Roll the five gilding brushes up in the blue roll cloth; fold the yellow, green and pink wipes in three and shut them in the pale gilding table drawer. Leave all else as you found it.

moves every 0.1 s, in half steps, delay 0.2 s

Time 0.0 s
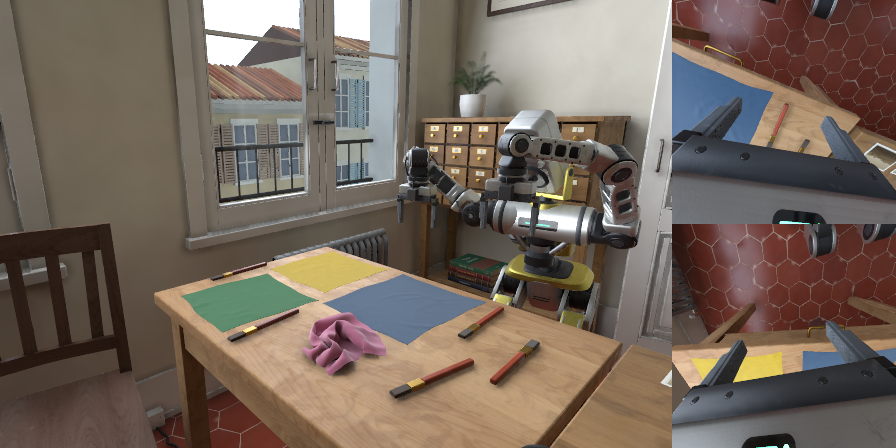C514 R570582590500600500578500438110e583535661 L613567513500600500578500438110e683526525

hold
R492492497499500502500 L498496496499500502500
R482482490495502504500 L498488489495502504500
R468470483493504507500 L495478482493504507500
R454456478490504510500 L494470477490504510500
R447446475487506513500 L493466471487506513500
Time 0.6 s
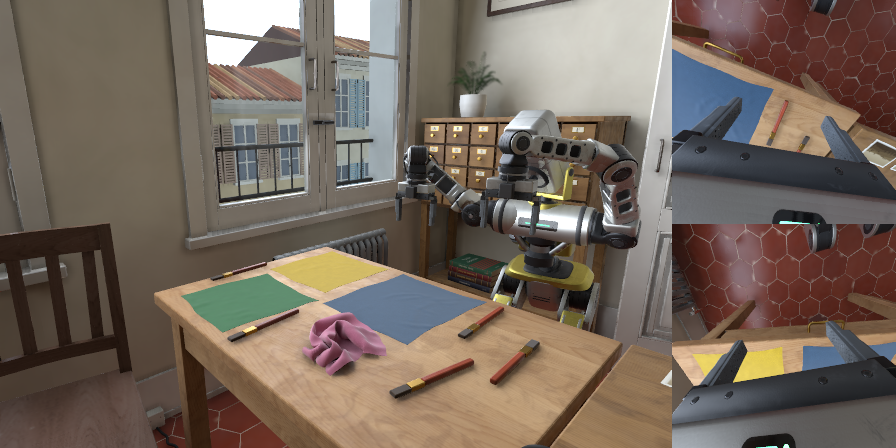C514 R566578588497600497577500437110e583534660 L612565511497600497577500436110e683526525

R443442473485506514500 L494462467485506514500
R440442471485506514500 L491458467485506514500
R438440470485506514500 L492458465487506513500
R438440470485506514500 L491460467487506513500
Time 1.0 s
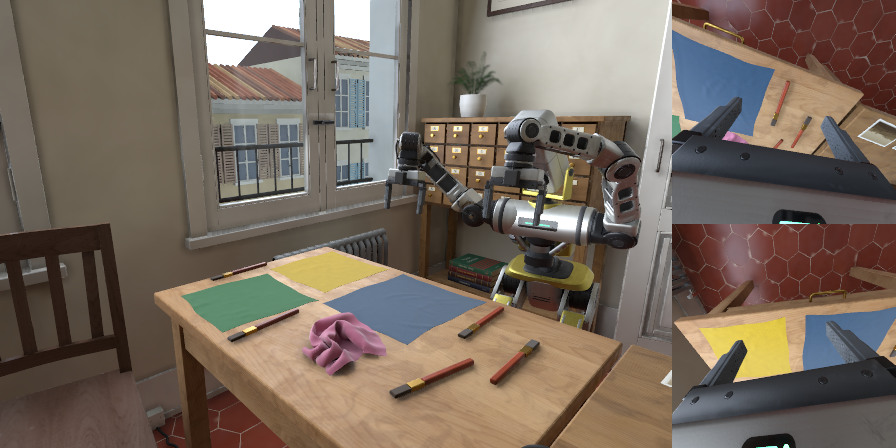C514 R554565582487598487574501433110e584530655 L611556504486598487574501433110e685524526

R438440470485506514500 L492460465485506514500
R438438470485506514500 L492458465485506514500
R440438471485508514500e494492462 L491458467485506514500
R443444473487506515500e490498462 L492462470487506513500
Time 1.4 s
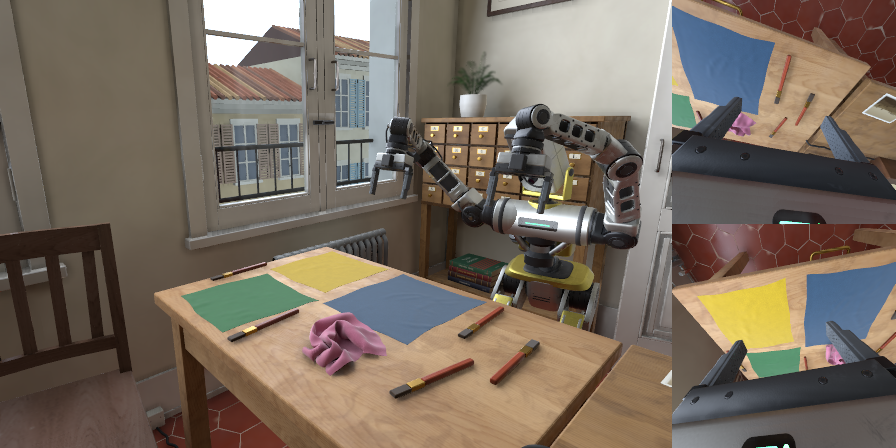C514 R540552576477594477571500430110e584527647 L609547496476594477571501429110e687523526

R448450477488506514500e493498464 L495466472488506511500
R459460482490504510500e494498469 L493474478489504509500
R472470488493504507500e491502477 L496480485493502507500
R483484493495502504500e492506487 L497490491495502504500
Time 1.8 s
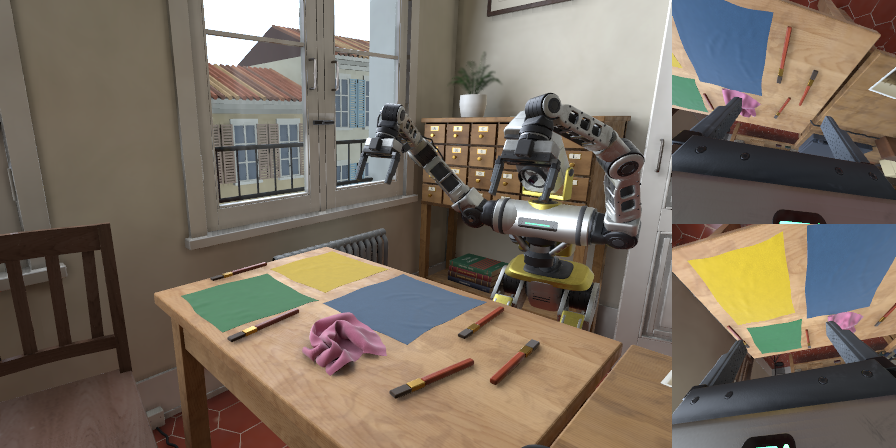C514 R529541570467590470568500427110e583526639 L608540490467589470568500427110e687523526

hold
R498498499 L500500500
hold
hold
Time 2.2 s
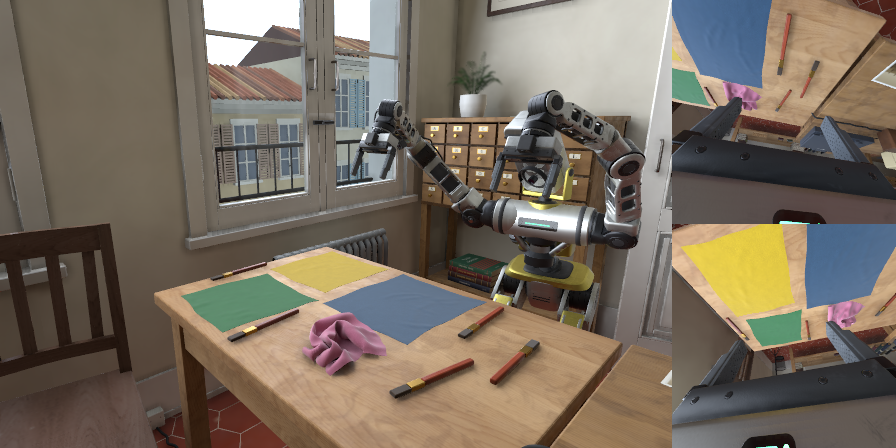C514 R527538569466588468567500426110e582527637 L607538489465588468567500426110e688523526

R500498500 L500496500
R500488500e499486502 L500486500e499490494
R500474500e499472502 L499474502e502474494
R500462500e499462502 L500462500e501462498
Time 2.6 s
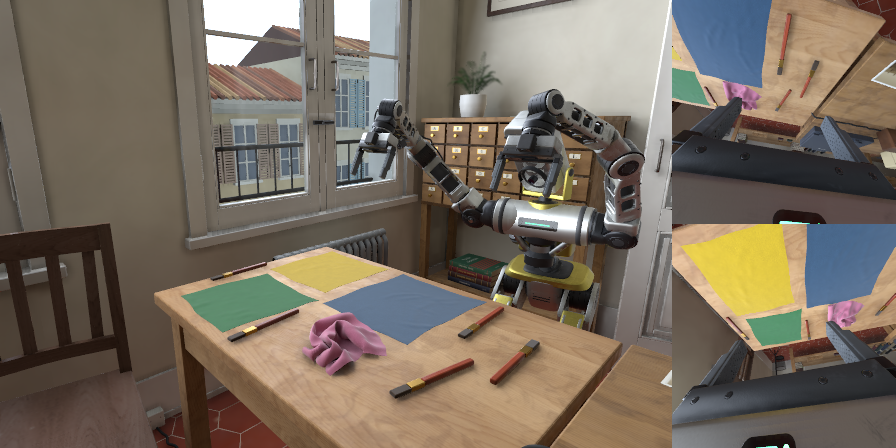C514 R527537569466588468567500426110e582526637 L607537489465588468567500426110e687522526

R500454500e502458497 L500454500e495460504
R500450500e502456494 L500450500e492462504
R500452500e502458494 L500452500e493462503
R500458500e501458498 L500458500e497460501
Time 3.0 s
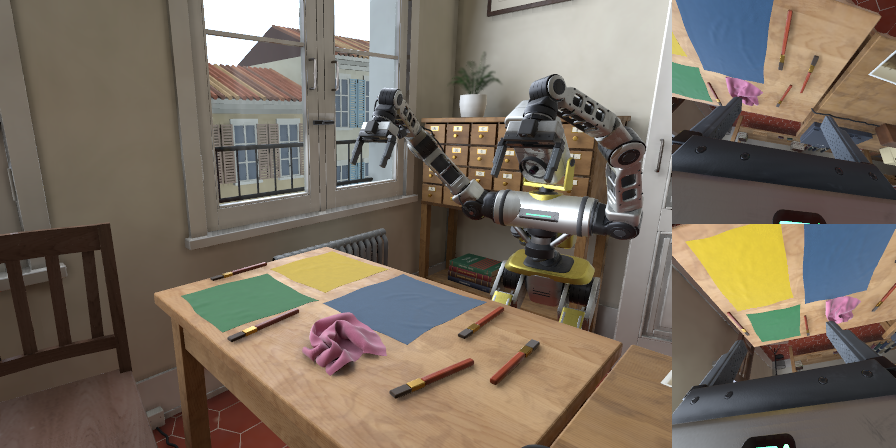C514 R527527569466588468567500426110e582517636 L607527489465588468567500426110e686513526

R500464500e501460503 L500464500e501460498
R500462500e499462502 L500464500e501460498
R500460500e500462500 L500460500e500460500
R500460500e500460500 L500458500e499460502
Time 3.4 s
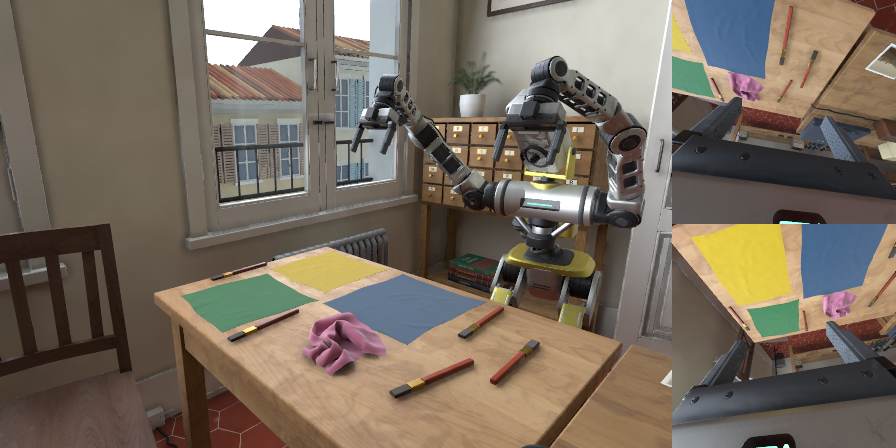C514 R527518569466588468568500426110e582508636 L607518489465588468567500426110e686505526

R500462500e499460502 L500462500e500460500
R500462500e499460502 L500462500e500460500
R500462500e499460502 L500462500e501460498
R500462500e499460502 L500460500e501460498
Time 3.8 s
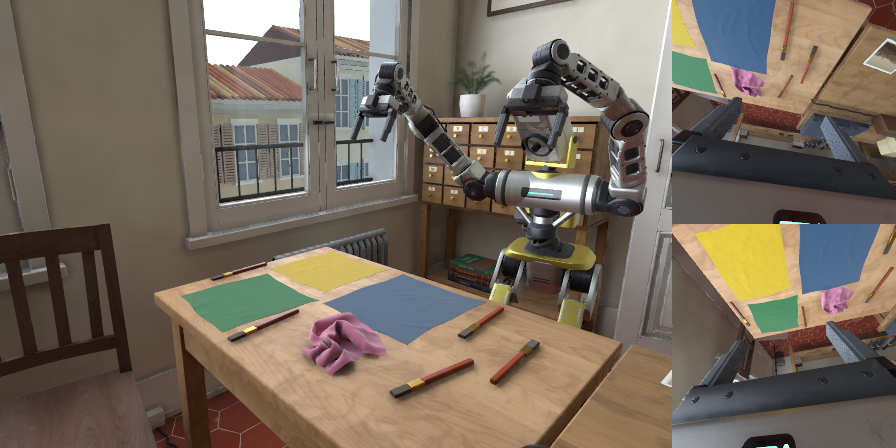C514 R527509569466588468567500426110e582499636 L607509489465588468567500426110e686496526

R500464500e499460504 L500464500e502460497
R500470500e497464508 L500472500e508458496
R500482500e497476508 L500484500e508470496
hold
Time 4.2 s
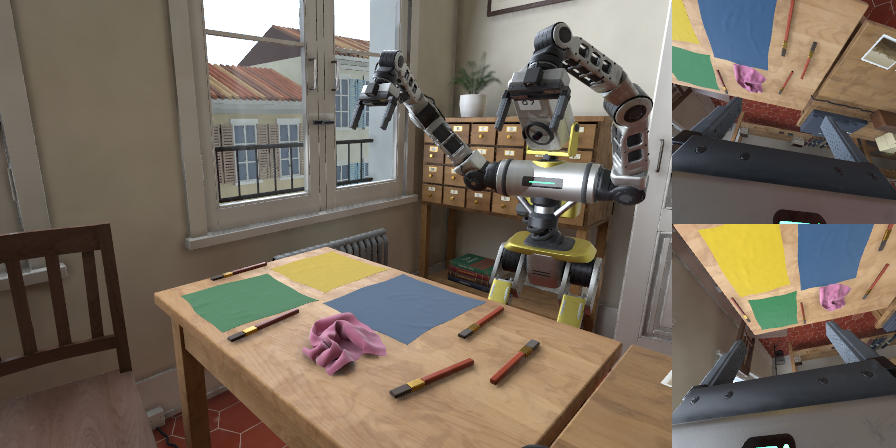C514 R527502569466588468568500426110e582490637 L607502489465588468567500426110e687487526

hold
hold
L500498500
hold
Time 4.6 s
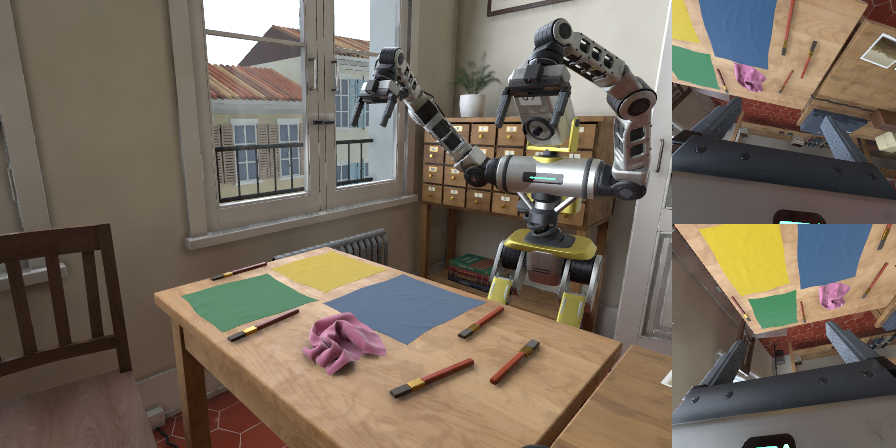C514 R527501569466588468567500426110e582489637 L607501489465588468567500426110e688485525

B500500498
B501500492
B501500482
B502500472
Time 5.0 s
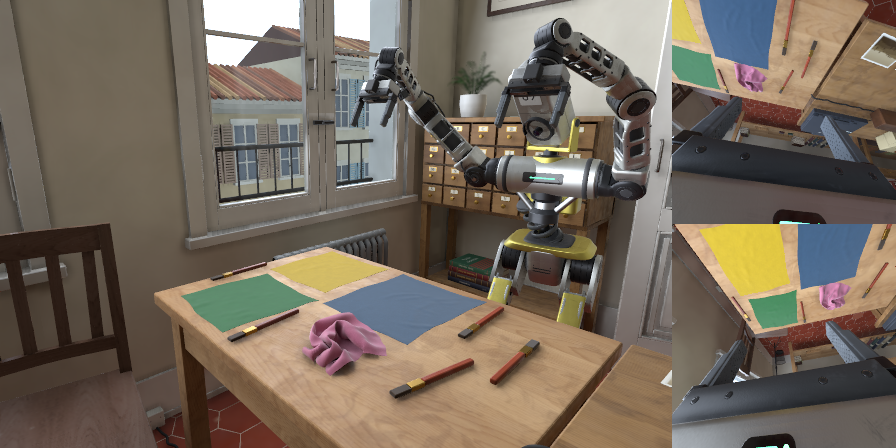C514 R527501571465588469567500426110e582489638 L606501490465588469566500425110e687485525

L499500502 B503500462
R499500502 B504500454
L497500501 B504500446
R501500503 B504500439
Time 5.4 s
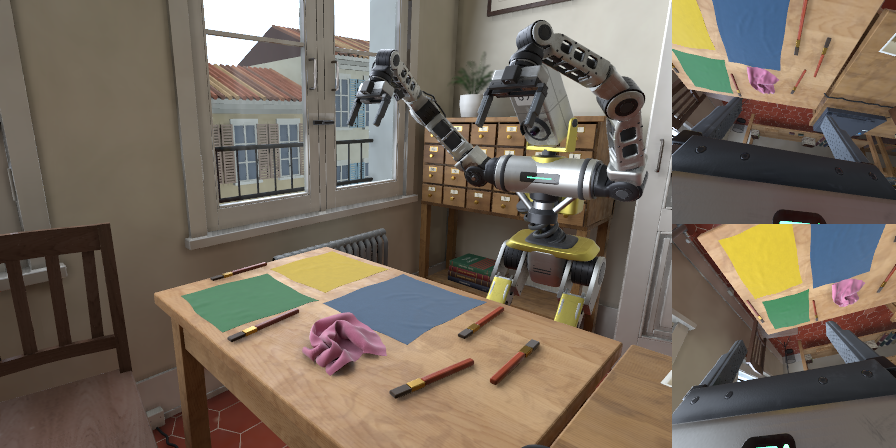C514 R523501587462588473558500419110e586489649 L593501498462588473558500418110e677485524

R501500503 B505499433
L501500503 B505499428
R499500502 B506500425
B506500422
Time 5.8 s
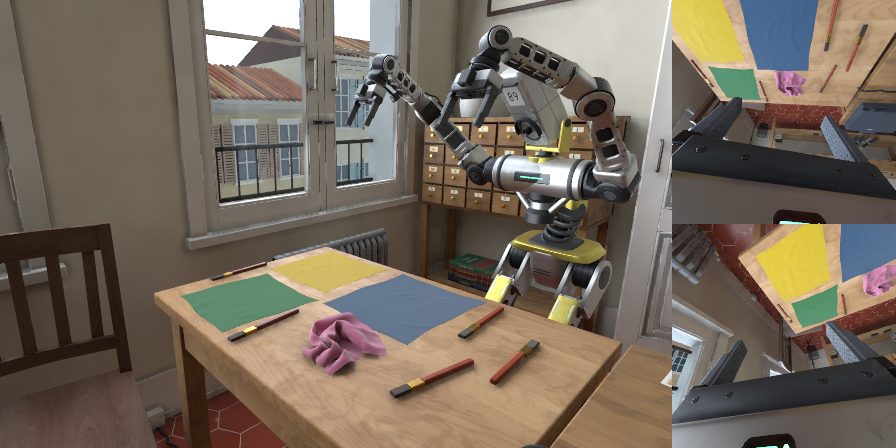C514 R521501619457588481540500409110e595489667 L571501518457588481540500408110e659486526

L500498500 B506500421
R500500500500502500500 B506499422
B505499424
B505500426
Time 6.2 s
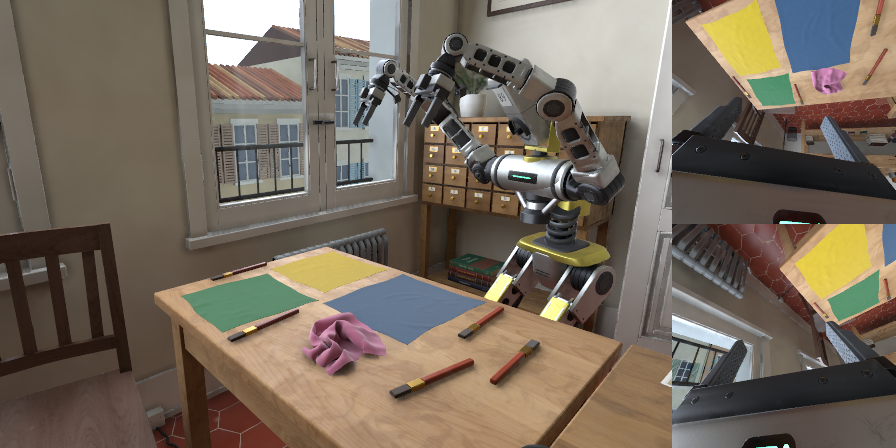C514 R528501656454588492517499401110e611489684 L552501546454588492517500401110e639486533

B505500430
B505500436
B504500442
L501500498 B504500449
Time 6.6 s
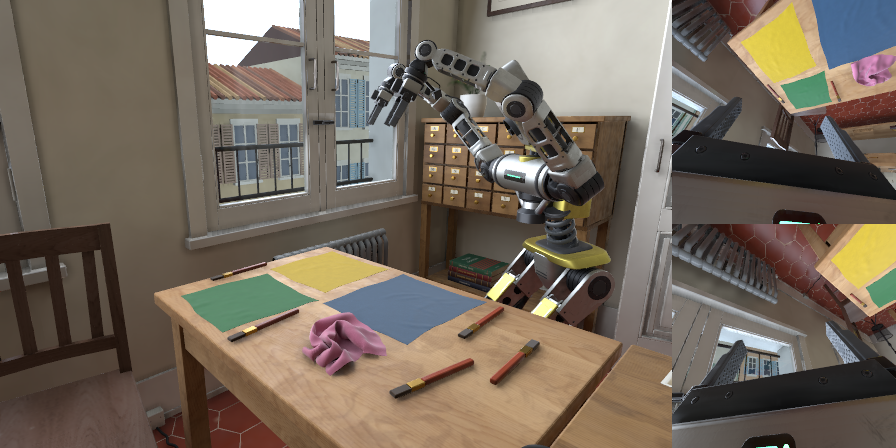C514 R541501687453588502495500400110e628489697 L541501574453588502495500400110e623486543

B503500458
R498500499 B503500467
L499500497 B502500476
R499500497 B501500486
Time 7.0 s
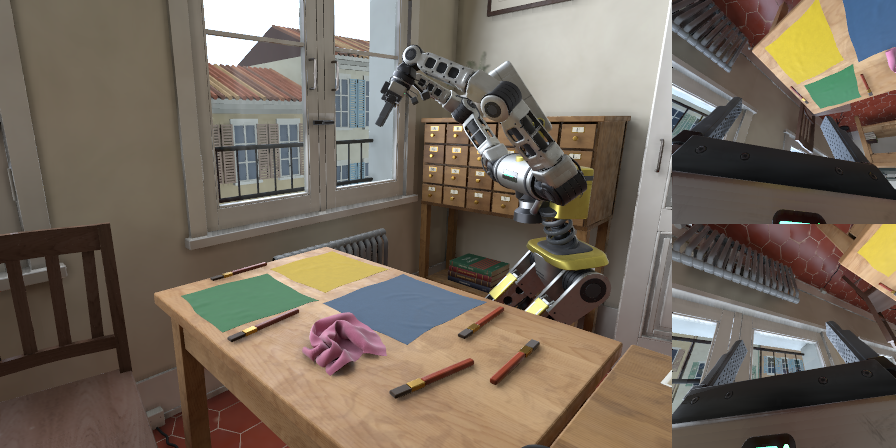C514 R552501705454588508481499402110e640489702 L537501592454588508482500402110e615485550

R498500496500498500500 L499500497 B502500495
B510500500
B523500501
B538500500
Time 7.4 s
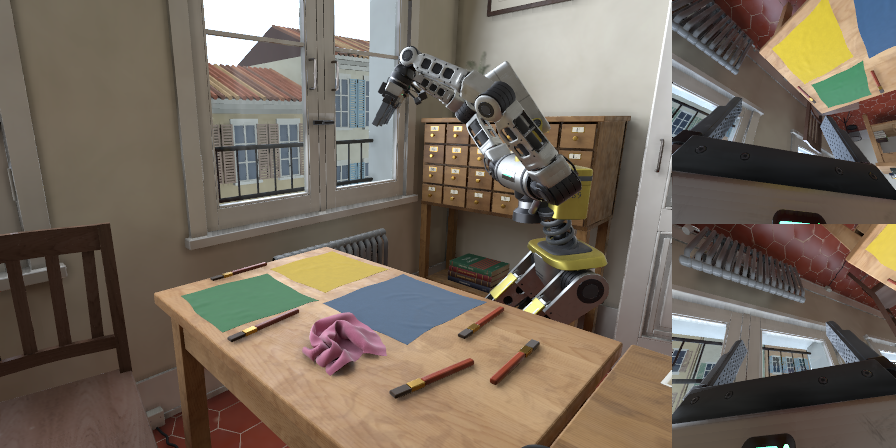C514 R553501707454588509480499402110e640489703 L536501596454588510479500402110e611485551

B549499499
L496502499 B556499500
B558500500
B557501500
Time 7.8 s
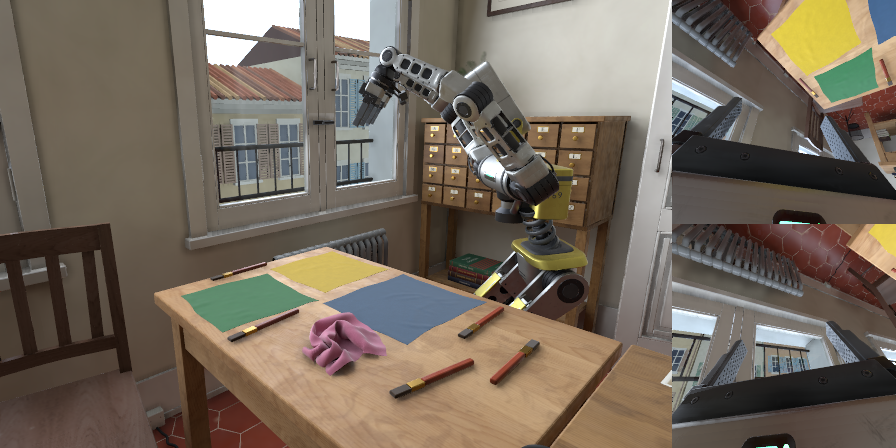C514 R533501709454588509480499402110e620489704 L515501597454588510479500402110e591485553

B552500500
B543500500
B531500500
B517500500
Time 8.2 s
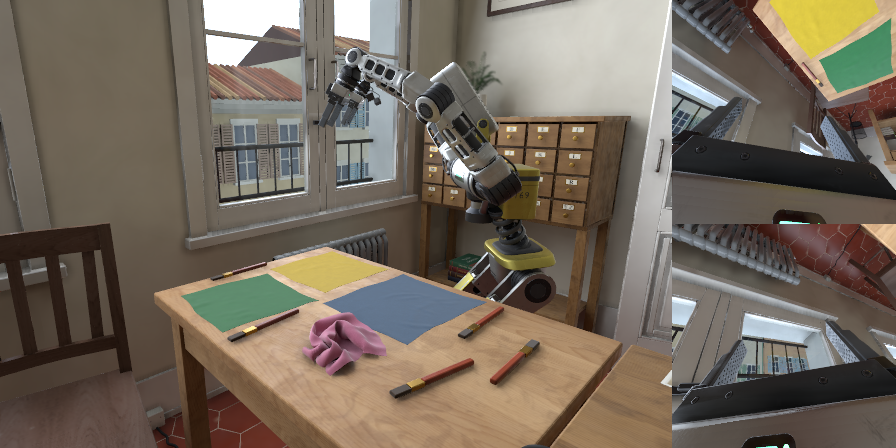C514 R509501709454588509480500402110e597489705 L491501598454588510479500402110e568486554

B505500502
B500500509
L503498499 B501500520
B504500531
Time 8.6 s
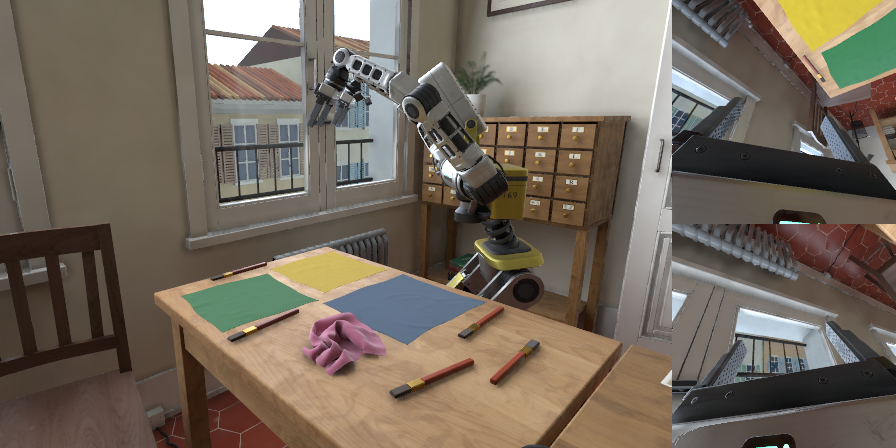C514 R504501708454588508481499402110e591489705 L488501597454588509480500402110e564486553

R497502498 L498502496 B507500541
B508500551
B508500559
R499500497 L499500497500498500500 B509501565
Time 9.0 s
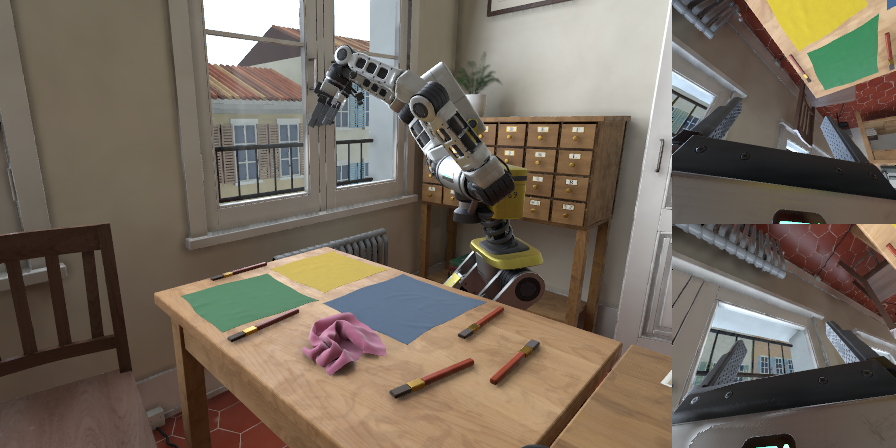C514 R490501693453588503493499400110e577489700 L487501579453588503493500400110e569485546

B510501570
B510501574
R498498499 B510501577
B510501577
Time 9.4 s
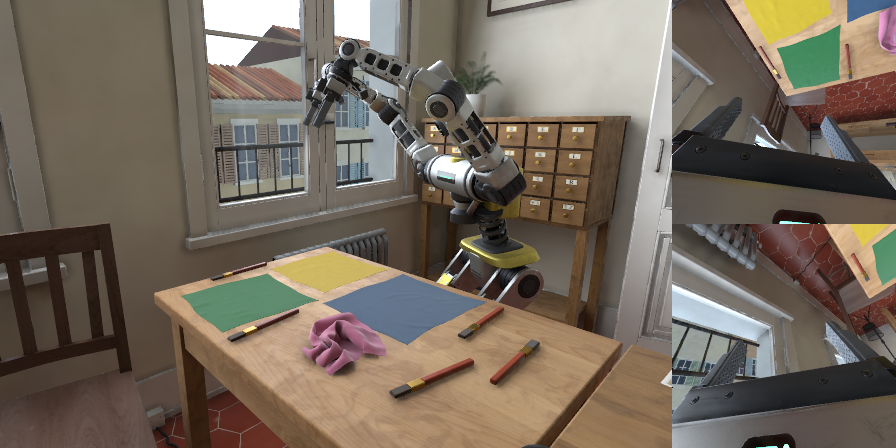C514 R470501661454588493514500401110e553489687 L491501550453588493515500401110e578485534

B510500576
B509500573
B509501569
R502500501 B508501563
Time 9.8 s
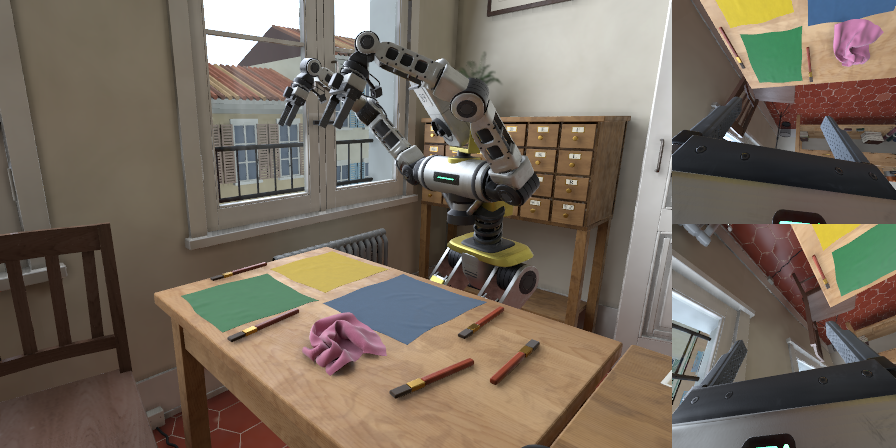C514 R456501622457588482537500407110e531489667 L503501519456588482537500407110e591485525

B507500556
B506500547
B505500538
R499500502 L499500502 B504500527
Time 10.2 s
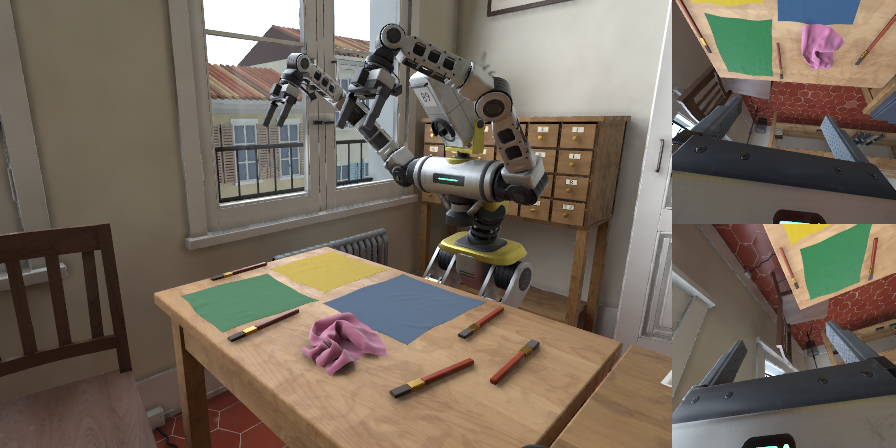C514 R452501592460588475553500415110e518489649 L516501499460588475553500415110e602485520

B502500516
R499500504 L497500505500502500500 B501500506
hold
B502500500
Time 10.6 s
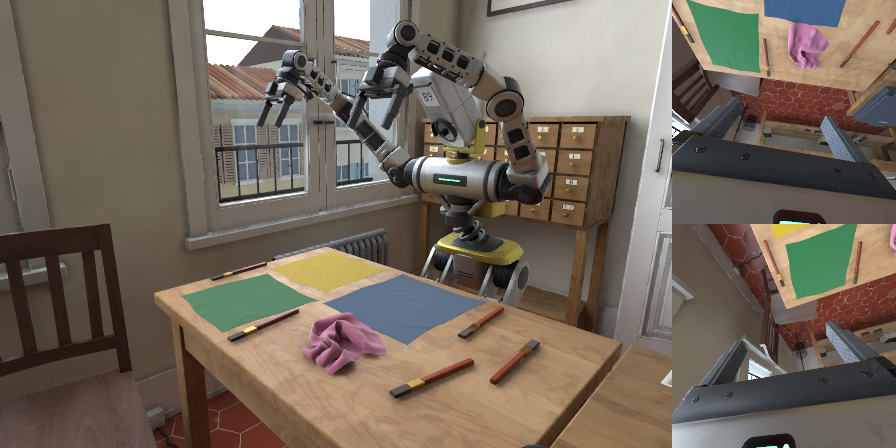C514 R452501583462588473557500418110e515489643 L521501493461588473557500418110e606485519

B504500500
L501500498 B505500500
B506500500
B508500500
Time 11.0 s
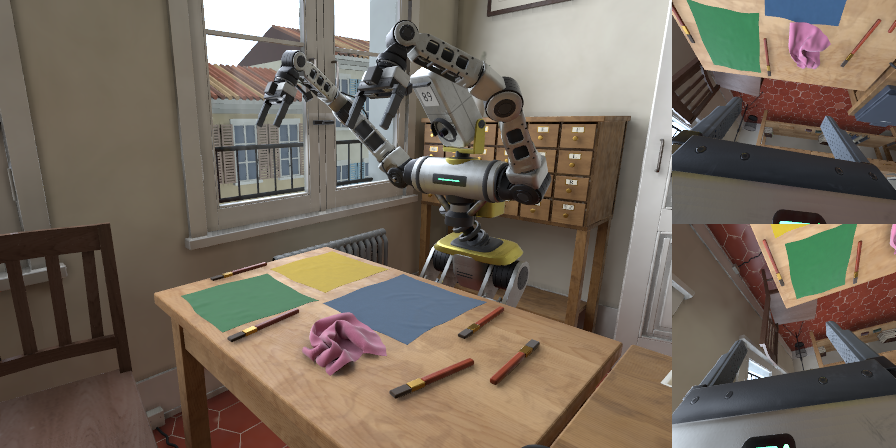C514 R451501582462588473557500418110e514489643 L520501492461588473557500418110e605485518

B509500500
B509500500
B509500500
B510500500
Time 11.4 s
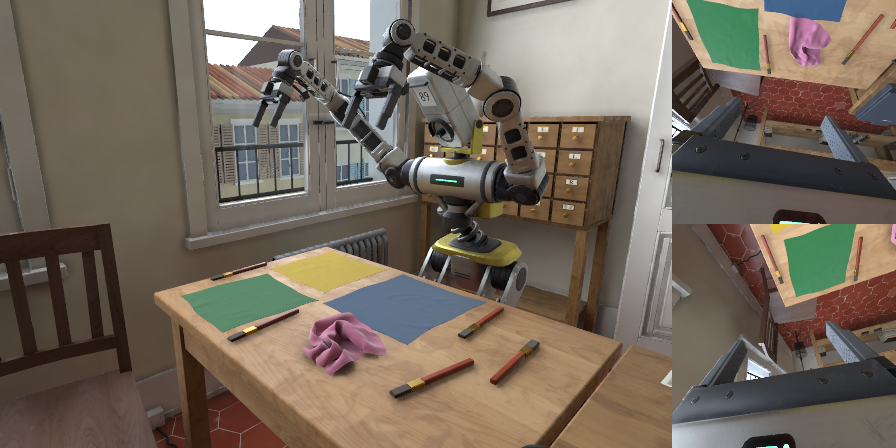C514 R448501579462588473557500418110e511489640 L517501490461588473557500418110e602485515

B510500500
B510500500
B510500500
B510500500
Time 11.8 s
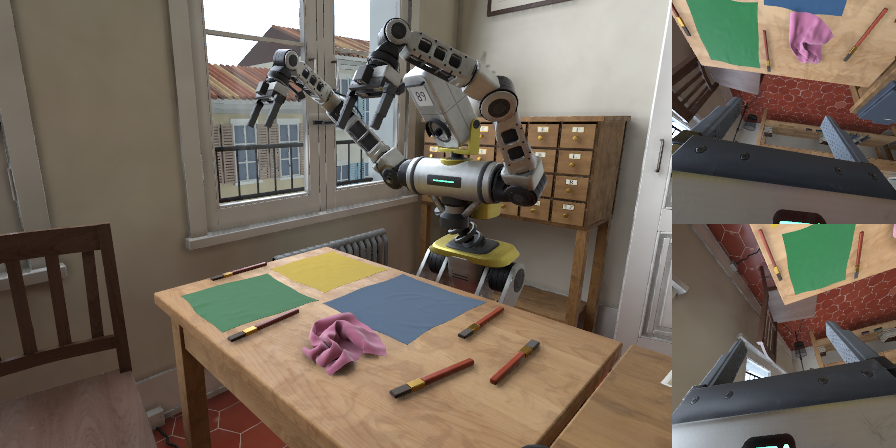C514 R445501576462588473557500418110e508489637 L514501487461588473557500418110e599485512

B509500500
B508500500
B507500500
B506500500
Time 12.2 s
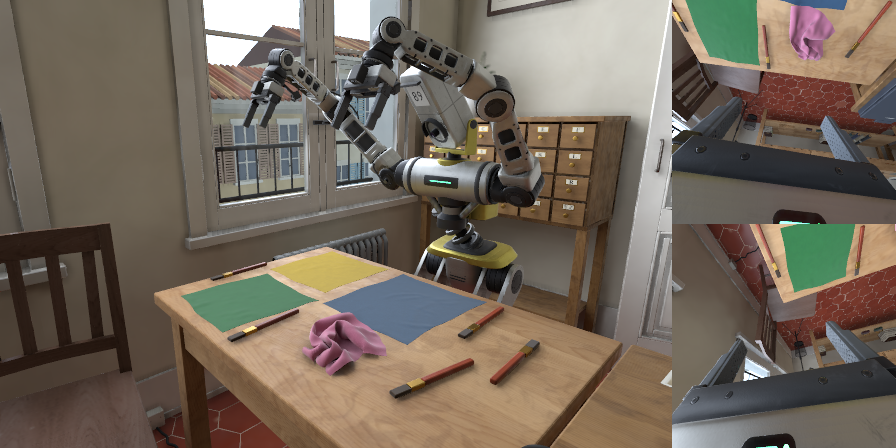C514 R442501574462588473557500418110e505489634 L511501484461588473557500418110e596485509

B505500500
B503500500
B502500500
hold
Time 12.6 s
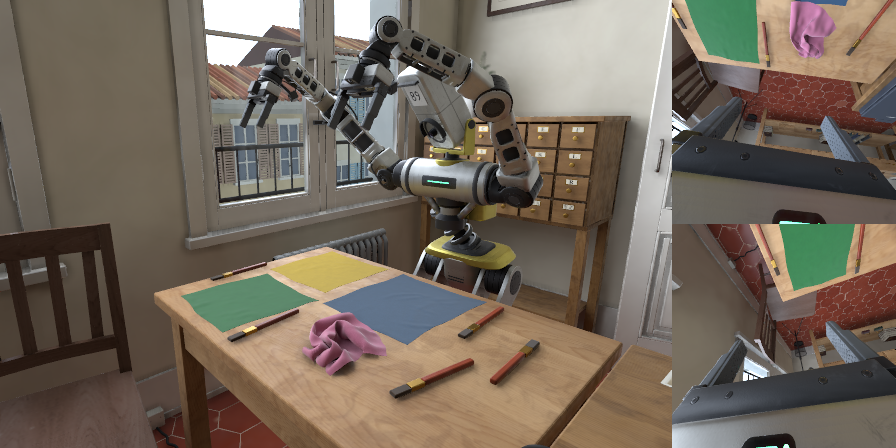C514 R441501572462588473557500418110e504489633 L510501482461588473557500418110e594485508

hold
B501500500
B503500500
B504500500
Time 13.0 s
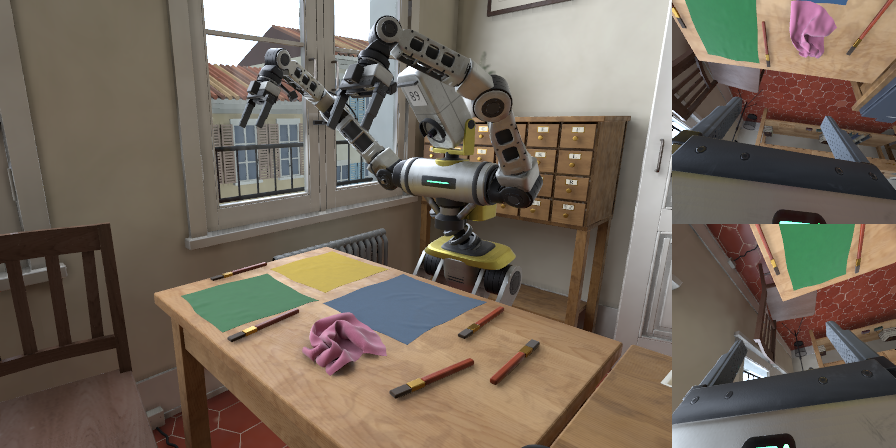C514 R440501572462588473557500418110e503489632 L510501482461588473557500418110e594485507

B504500500
B504500500
B505500500
B505500500
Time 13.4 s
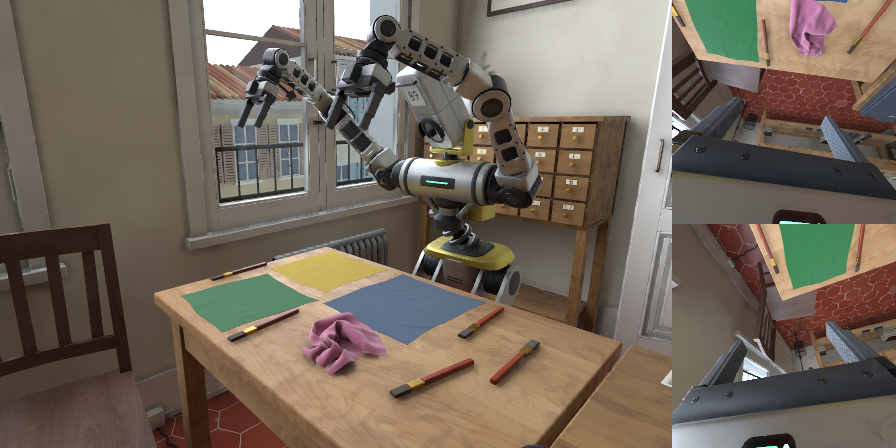C514 R439501571462588473557500418110e502489631 L508501481461588473557500418110e593485506

B505500500
B504500500
B504500500
hold
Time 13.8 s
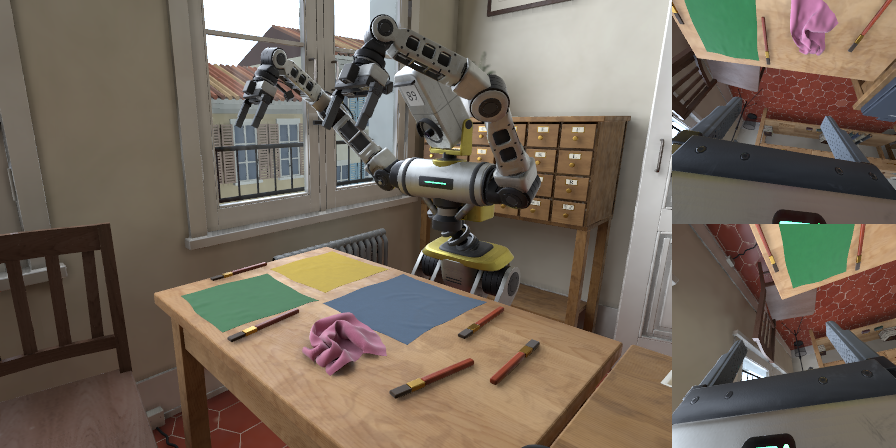C514 R438501569462588473557500418110e500489630 L507501479461588473557500418110e591485505

B502500500
hold
hold
B496500500
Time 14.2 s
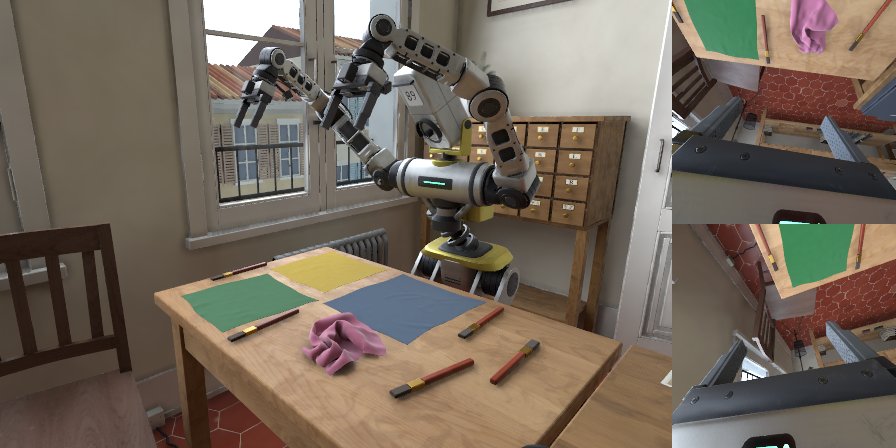C514 R437501569462588473557499418110e500489629 L506501479461588473557500418110e591485504

B490500499
B490500499
hold
hold
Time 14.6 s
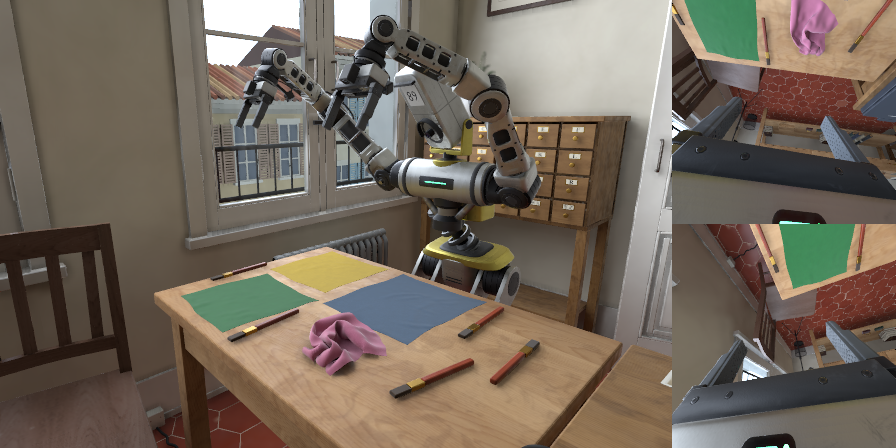C514 R439501571462588473557499418110e502489631 L508501482461588473557500418110e593485506

hold
hold
hold
hold
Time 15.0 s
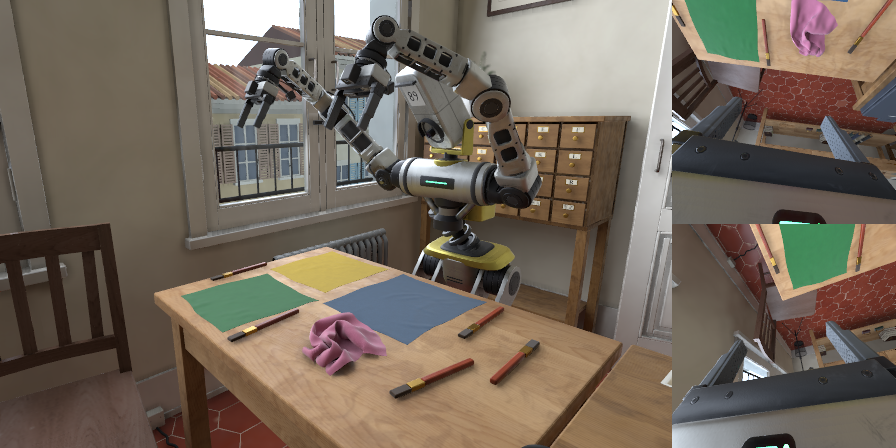C514 R439501571462588473557499418110e502489631 L508501481461588473557500418110e593485506

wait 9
B498500500
B496500500
B495500500
B496500500
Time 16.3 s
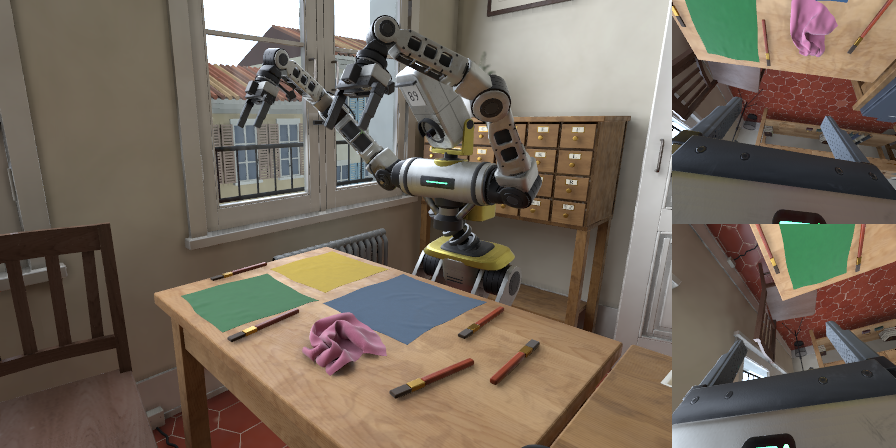C514 R440501571462588473557500418110e503489632 L509501482461588473557500418110e593485507

B501500500
R498500503
R493500510499502502500
R493494524496504502500
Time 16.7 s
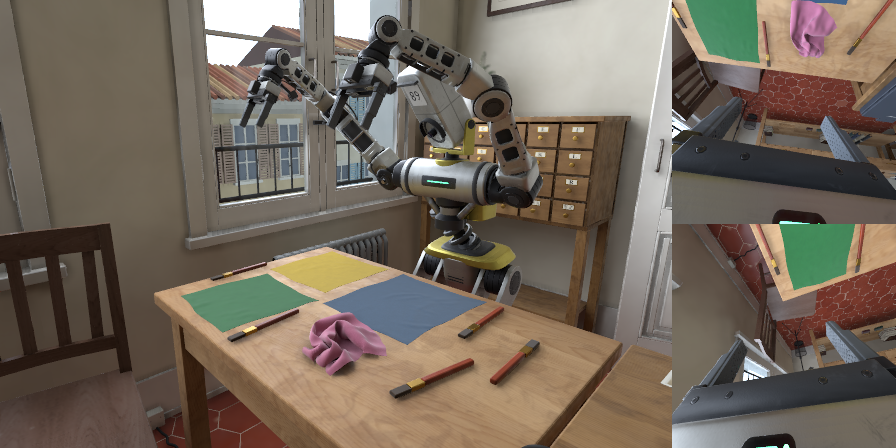C514 R440501572462588473557500418110e503489632 L509501482461588473557500418110e594485507

R491492538495504504500
R485494546495506504500
R481494555493506503500e508508537
R480496564491506503500e508512544
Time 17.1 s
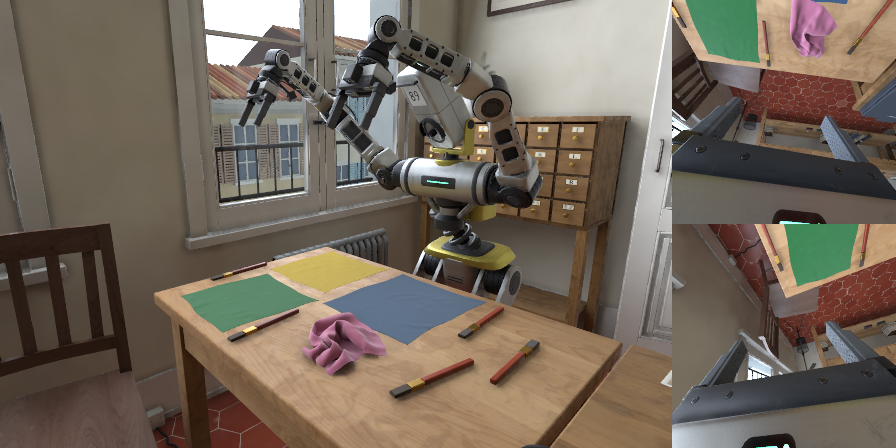C514 R437500579459586471554498416110e503491638 L509501482461588473557500418110e594485507

R478500570489508505500e508520552
R478506575489508505500e508526556
R480512578488508504500e508532559
R480520578485508504500e507540561
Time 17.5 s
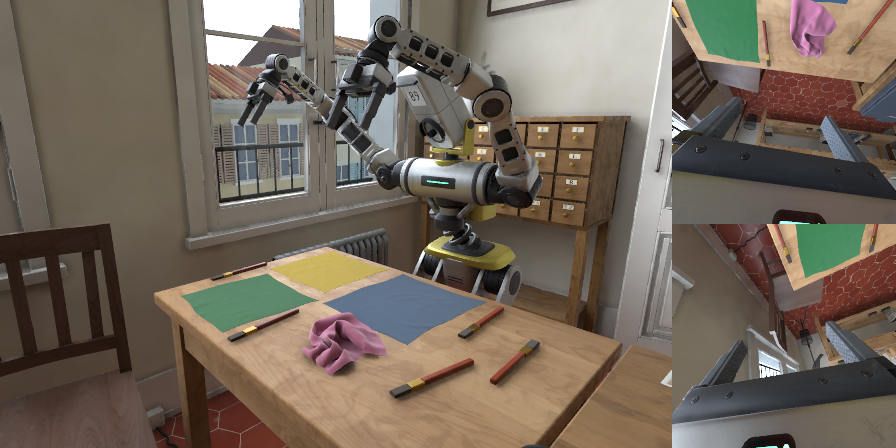C514 R433500595454583467550493414110e505495649 L509501482461588473557500418110e594485507

R480528576485506504500e505548559
R480536569485504504500e502556557
R481546560483500503500e500564553
R482554544482498502500e495574545
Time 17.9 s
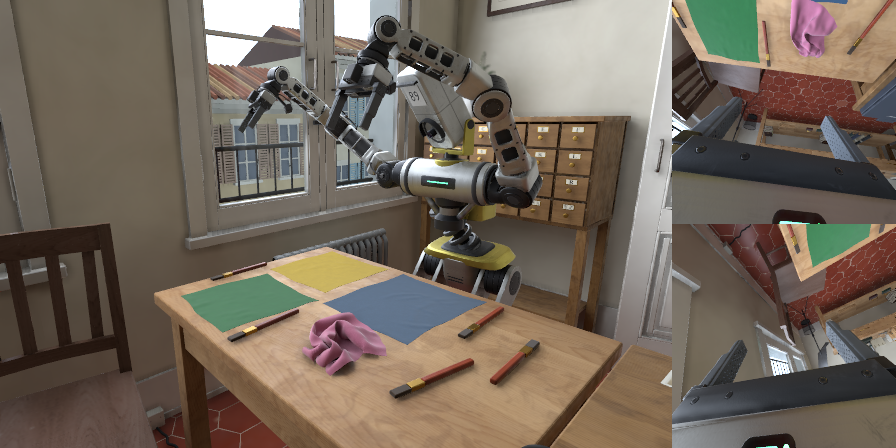C514 R428506611450577460546484413110e506506663 L509501482461588473557500418110e594485507

R483560525482496502500e492578536
R483562503481492504500e487580525
R484566484482488502500e479584512
R484574470484488499500e476582500
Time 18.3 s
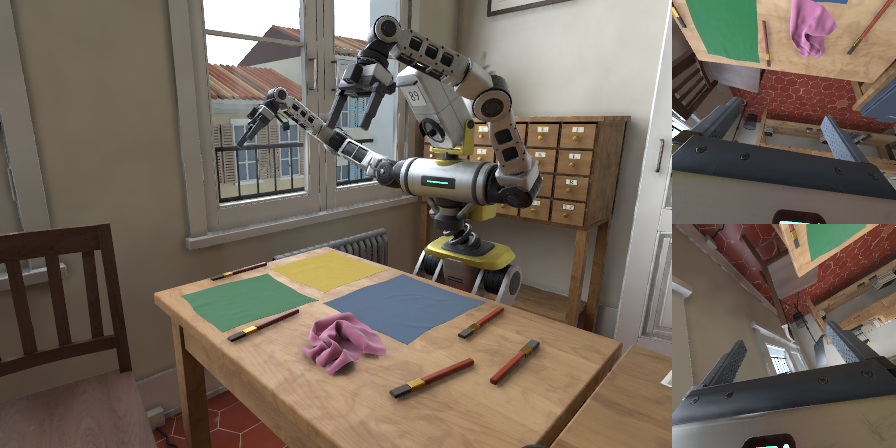C514 R424518617450569447550472418110e504523671 L509501482461588473557500418110e594485507

R484590463488490489500e474576489
R486606464495492479500e475562483
R489618466501494474500
R495618465508494471500
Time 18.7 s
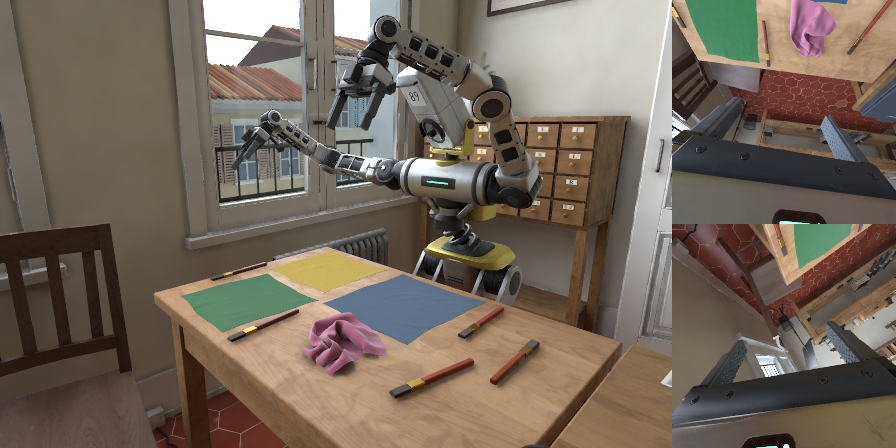C514 R421538609460567437554461425110e499539669 L509501482461588473557500418110e594485507

R501610460509492472500e466544462
R507604444511490474500e472522464
R513596446514490476500e473518462
R517586444516488480500e472518456
